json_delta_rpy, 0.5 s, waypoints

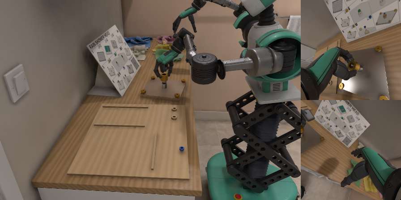R 400 -328 239, 0 0 -100, 100 0 0, 96, tips 15 -12 123, 21 106 124, 4 106 125, -13 107 122, -28 104 102. L 506 -25 93, 0 -1 -100, -95 -32 0, 30, tips 15 -24 124, 24 -69 125, 5 -69 125, -10 -43 56, -22 -42 51. Base. Camera 446 1185 625, 10 -87 -49, -100 -10 -3

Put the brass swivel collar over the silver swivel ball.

{"right": {"position": {"x": -0.2, "y": 0.3, "z": 0.8}, "rotation": {"roll": -0.1, "pitch": -0.1, "yaw": 0.0}}, "left": {"position": {"x": -0.2, "y": 0.4, "z": -12.9}, "grip": 0.17, "thumb": {"thumb_x": 0.0, "thumb_y": -18.0, "thumb_z": -5.0}, "index": {"index_x": -0.7, "index_y": 9.6, "index_z": -1.7}, "middle": {"middle_x": 1.0, "middle_y": 8.0, "middle_z": -3.0}, "ring": {"ring_x": -0.2, "ring_y": -0.3, "ring_z": -0.1}, "little": {"little_x": 0.8, "little_y": 1.0, "little_z": 0.8}}, "base": {"forward": -0.1, "left": 0.1, "turn_left": 0.0}}
